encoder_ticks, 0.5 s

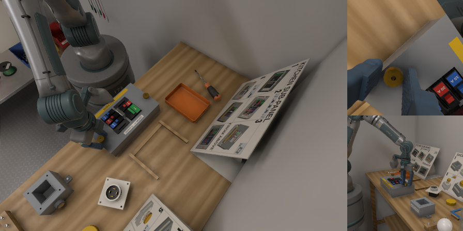R joints 34 20 111 3 54 -69, 421 -252 83, -5 8 -100, -55 83 10, 33. Torso joints 103. Base. Camera 781 -261 713, -30 34 -89, 76 65 -1
2434,2274,3312,2078,2663,1262,33,103,0,0,2048

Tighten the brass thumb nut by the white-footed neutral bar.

2419,2274,3313,1990,2655,592,33,103,0,0,2048
